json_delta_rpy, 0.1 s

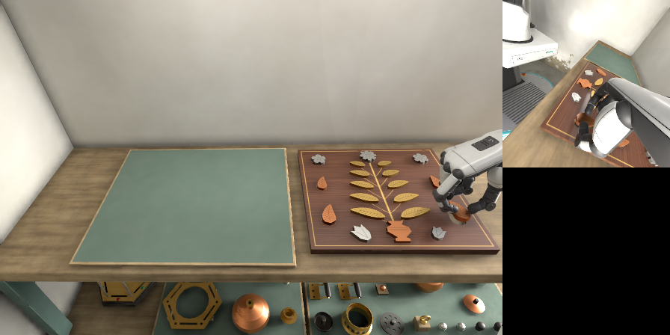R 545 -127 39, -21 -2 -98, -20 98 2, 11, tips 26 43 155, 26 87 158, 9 64 89, -14 61 80, -31 60 72. Base. Camera -35 213 605, 74 19 -65, 22 -97 -4

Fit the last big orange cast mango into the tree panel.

{"arm": {"position": {"x": 0.7, "y": -0.2, "z": -2.2}, "rotation": {"roll": 1.5, "pitch": -0.6, "yaw": -0.5}, "grip": 0.00}}
